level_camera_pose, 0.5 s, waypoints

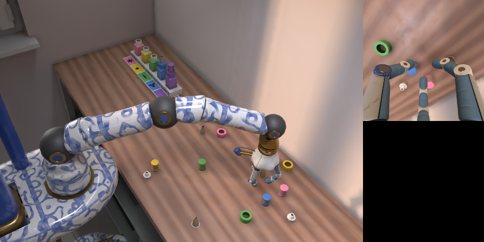R 275 1023 802, -1 100 1, 69 0 73, 40, tips 0 -28 146, 24 14 146, -24 14 146. Base. Camera 1110, 0 69 73, 100 -1 0
R569756450499600501569500573040t500500500i500500500m500500500 B500500500

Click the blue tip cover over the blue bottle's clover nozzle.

R569756451499600501569500573040i501501500 B501450500
